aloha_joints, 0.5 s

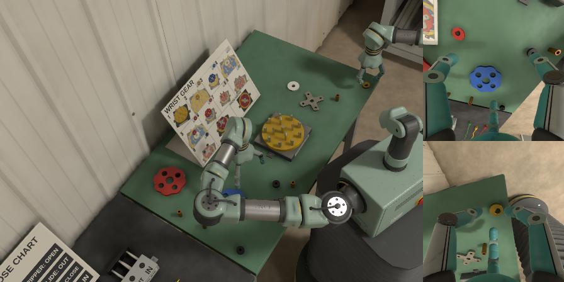R joints 104 62 -109 99 -115 100 27, 481 -391 54, 0 0 -100, -92 38 0, 46, tips 0 -31 147, 27 15 147, -27 15 147. L joints 109 60 -98 120 -115 112 -85, 409 291 127, 0 0 -100, -32 -95 0, 135, tips 0 75 147, 65 -37 147, -65 -38 147. Torso joints 309. Base. Camera -390 770 1676, 51 -24 -82, -56 -82 -11
[1.901, 1.042, -1.715, 2.102, -2.005, 1.961, -1.483, 0.95, 0.000, 0.075, 0.147, 0.065, -0.037, 0.147, -0.065, -0.038, 0.147, 1.821, 1.079, -1.899, 1.719, -2.008, 1.737, 0.474, 0.32, 0.000, -0.031, 0.147, 0.027, 0.015, 0.147, -0.027, 0.015, 0.147, 0.309, 0.000, 0.000, 0.000]

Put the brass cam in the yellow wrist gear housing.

[1.901, 1.043, -1.715, 2.102, -2.005, 1.961, -1.483, 0.95, 0.000, 0.075, 0.147, 0.066, -0.038, 0.147, -0.066, -0.038, 0.147, 1.727, 1.083, -1.893, 1.723, -2.023, 1.643, 0.523, 0.32, 0.000, -0.031, 0.147, 0.026, 0.015, 0.147, -0.026, 0.015, 0.147, 0.309, 0.000, 0.000, 0.000]
